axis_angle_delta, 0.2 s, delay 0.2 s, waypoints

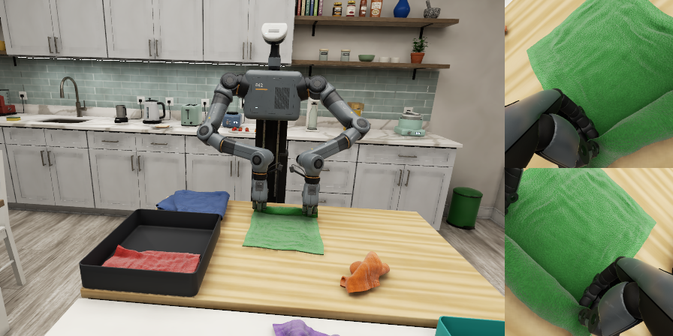R 422 -15 829, -52 -1 -85, 85 1 -52, 0, tips 18 41 122, 24 58 124, 6 57 124, -13 53 121. L 437 179 830, -51 1 -86, -86 -1 51, 0, tips 17 -41 122, 24 -57 124, 6 -58 123, -13 -54 121. Base. Camera 1736 33 1388, -96 -7 -28, -8 100 3

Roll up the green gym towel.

right position: 0.8 0.0 -0.6; rotation: 0.02 1.00 -0.01 4.1; thumb: 0.1 1.2 -0.5; index: -0.1 -0.7 -0.3; middle: 0.0 -0.3 -0.1; ring: 0.0 0.0 0.0
left position: 0.7 0.0 -0.6; rotation: 0.05 1.00 -0.01 3.9; gripper: 0.0; thumb: 0.2 -1.4 -0.5; index: -0.1 0.9 -0.3; middle: 0.0 0.2 -0.1; ring: 0.0 0.0 0.0
base: 0.0 0.0 0.0
